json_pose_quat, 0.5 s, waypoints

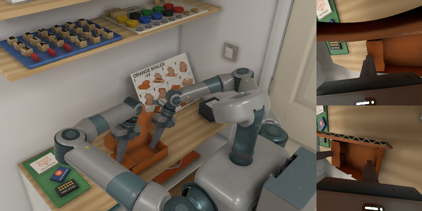R 565 -126 38, 3 49 -87, -3 -87 -49, 0. L 572 71 77, 1 32 -95, -3 -95 -32, 0. Base. Camera -249 641 1055, 59 -57 -57, -69 -72 2
{"right": {"position": [0.565, -0.126, 0.038], "rotation": [0.255, -0.967, 0.017, -0.011], "gripper": 0.000}, "left": {"position": [0.572, 0.071, 0.077], "rotation": [0.162, -0.987, 0.015, -0.004], "gripper": 0.000}, "base": [0.000, 0.000, 0.000]}

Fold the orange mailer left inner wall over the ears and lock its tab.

{"right": {"position": [0.566, -0.126, 0.024], "rotation": [0.259, -0.966, 0.016, -0.007]}, "left": {"position": [0.571, 0.019, 0.060], "rotation": [0.196, -0.980, 0.014, -0.003]}}
